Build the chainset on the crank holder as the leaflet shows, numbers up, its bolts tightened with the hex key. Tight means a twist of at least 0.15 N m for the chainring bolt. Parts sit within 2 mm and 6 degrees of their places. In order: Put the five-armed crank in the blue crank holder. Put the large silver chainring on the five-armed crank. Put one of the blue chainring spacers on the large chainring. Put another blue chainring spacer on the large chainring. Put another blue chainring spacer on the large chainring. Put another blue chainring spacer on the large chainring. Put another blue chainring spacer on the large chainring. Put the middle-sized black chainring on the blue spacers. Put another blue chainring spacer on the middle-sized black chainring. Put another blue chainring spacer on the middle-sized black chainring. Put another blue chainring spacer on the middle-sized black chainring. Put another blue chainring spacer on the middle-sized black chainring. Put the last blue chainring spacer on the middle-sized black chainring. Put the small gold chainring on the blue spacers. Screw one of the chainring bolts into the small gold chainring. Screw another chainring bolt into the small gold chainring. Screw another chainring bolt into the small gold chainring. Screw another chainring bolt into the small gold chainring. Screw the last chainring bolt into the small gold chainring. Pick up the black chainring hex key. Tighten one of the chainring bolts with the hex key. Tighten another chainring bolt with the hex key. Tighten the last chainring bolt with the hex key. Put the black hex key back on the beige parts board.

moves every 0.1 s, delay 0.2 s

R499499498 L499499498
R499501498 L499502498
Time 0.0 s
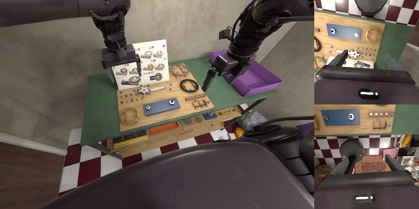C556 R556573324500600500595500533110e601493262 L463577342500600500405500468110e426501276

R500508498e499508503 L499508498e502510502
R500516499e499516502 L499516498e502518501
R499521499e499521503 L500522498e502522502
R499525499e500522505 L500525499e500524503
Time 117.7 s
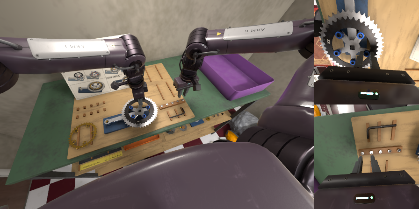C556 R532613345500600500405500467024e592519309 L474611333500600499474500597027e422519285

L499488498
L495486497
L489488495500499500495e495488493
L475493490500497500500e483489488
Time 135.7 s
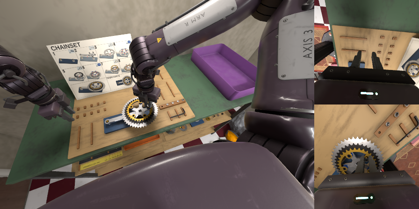C556 R486609325500600500587500450012e551502315 L400604307500600500467500595030e376519239

R500500499501556500500
R500500500501556500500
R500500500500556501500
R501500500500557501500e503511506
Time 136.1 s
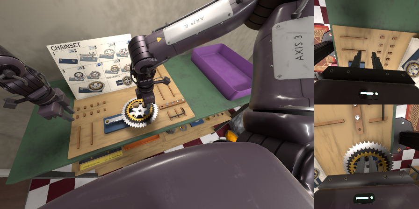C556 R486609325501600500518500402012e553507318 L400604307500600500467500594030e376519239

R501500499500557501500
R501500499500556500500
R501500500500556500500
R501500500500556500500e499507503
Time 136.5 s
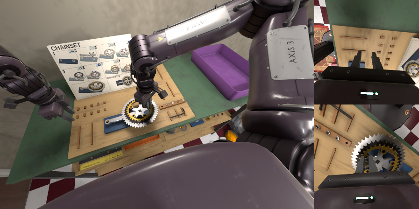C556 R486609325500600500436500423012e556512321 L400604308500600500467500595030e376519239

R501500499500556500500e497497499
R502500499500556500500
R502500499500556500500e498503501
R502500499500557499500e497498499
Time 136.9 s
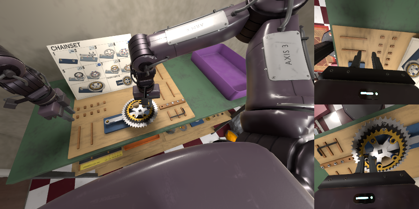C556 R486609325500600500400500499012e556515322 L400604307500600500467500595030e376519239

R502500499500557499500
R502500499500556500500e498500500
R502500499500556500500e498498499
R502500499500556500500e498500500
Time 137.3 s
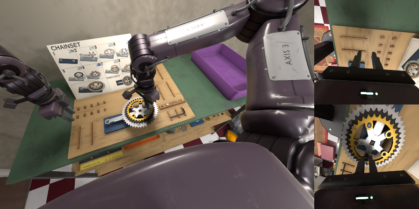C556 R486609325500600500435500576012e556516323 L400604307500600500467500594030e376519239

R501500499500556500500e498499500
R501500499500557500500
R501500499500557500500e500509504
R501500499500552500510
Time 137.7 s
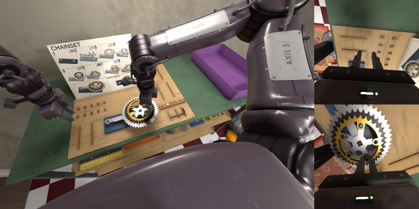C556 R486609325500600500516500599012e556514322 L400604307500600500467500595030e376519239

R501500499500532500507
hold
hold
R501500499500500500500
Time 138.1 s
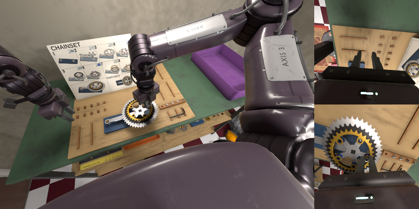C556 R486609325500600500577500564012e557518323 L400604307500600500467500595030e376519239

R501499499
R501499499500496500500
R501499499500476500500e498495498
R501499499500454500500
